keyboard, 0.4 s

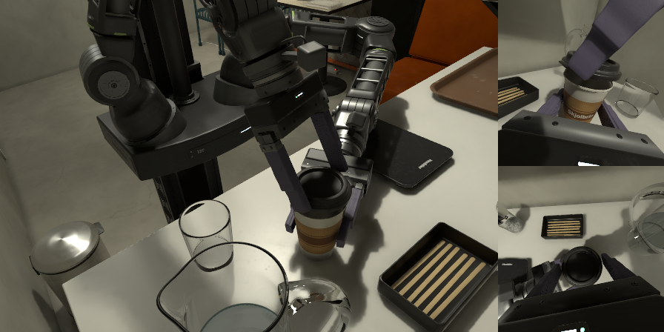R 72 330 379, 34 90 -29, -65 -1 -76, 92. L 66 419 369, -42 24 -87, -90 0 44, 69. Camera 472, -6 61 79, 100 9 0

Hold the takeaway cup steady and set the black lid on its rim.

R> f2 x2 L> x3
